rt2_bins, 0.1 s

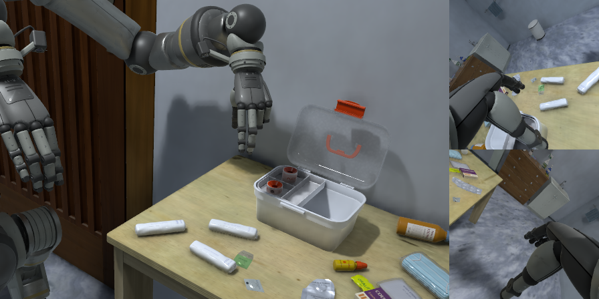R 599 2 235, 0 0 -100, 100 0 0, 81, tips 13 -10 103, 18 89 104, 3 90 105, -11 90 102, -24 88 86. L 608 387 171, 0 0 -100, -82 58 0, 81, tips 12 10 103, 20 -89 104, 6 -90 105, -8 -34 56, -18 -33 50. Camera 1186 -281 585, -60 66 -45, 71 70 8

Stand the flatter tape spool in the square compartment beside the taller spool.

1 128 128 128 128 128 128 0 128 128 128 128 128 128 128 128 128 128 128 128 128 128 128 128 128 128 128 128 128 0 128 128 128 128 128 128 128 128 128 128 128 128 128 128 128
